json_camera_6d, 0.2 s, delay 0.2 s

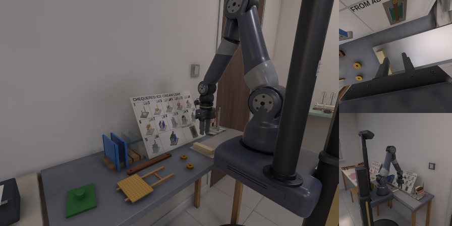R 183 95 831, 1 97 25, 75 -17 64, 37. Base. Camera 385, 0 -97 -25
{"arm": {"position": [0.183, 0.095, 0.831], "rotation": [-0.666, -0.184, 0.723, 0.746, -0.172, 0.644], "gripper": 0.037}, "base": [0.000, 0.000, 0.000]}

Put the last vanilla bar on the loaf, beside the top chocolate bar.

{"arm": {"position": [0.168, 0.129, 0.784], "rotation": [-0.666, -0.182, 0.723, 0.746, -0.165, 0.646], "gripper": 0.037}, "base": [0.000, 0.000, 0.000]}
